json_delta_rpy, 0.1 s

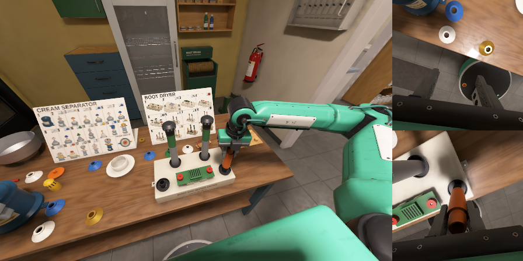R 420 -238 184, 0 0 -100, -25 -97 0, 32. L 349 448 244, 0 0 -100, 17 -99 0, 68. Base. Head -15 42. Camera 134 -21 616, 72 -19 -67, -26 -97 0

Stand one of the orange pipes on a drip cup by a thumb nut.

{"right": {"position": {"x": -0.3, "y": -0.2, "z": -3.8}, "grip": 0.22}}
